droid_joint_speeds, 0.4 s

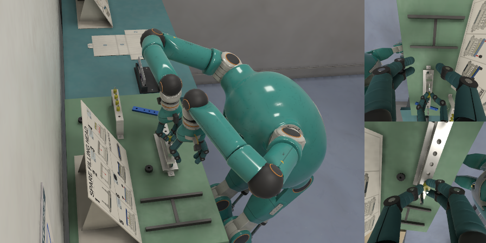R joints 134 48 -77 106 -65 92 77, 404 -11 129, -5 -1 -100, -98 -21 5, 2, tips 0 -11 145, 12 9 147, -12 8 146. L joints 133 74 -68 115 -60 102 65, 407 164 193, 0 0 -100, 98 -17 0, 42, tips 0 30 146, 12 -29 147, -12 -29 147. Torso joints 370. Base. Camera 856 1053 1202, -32 -69 -65, -93 35 8

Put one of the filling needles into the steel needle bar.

[-0.06, -0.01, -0.03, 0.05, -0.07, -0.06, 0.02, 1.00, 0.000, -0.013, 0.005, 0.000, 0.012, 0.004, 0.000, 0.011, 0.002, 0.00, 0.00, 0.00, 0.00, 0.00, 0.00, 0.00, 0.67, 0.000, 0.000, 0.000, 0.000, 0.000, 0.000, 0.000, 0.000, 0.000, 0.000, 0.000, 0.000, 0.000]
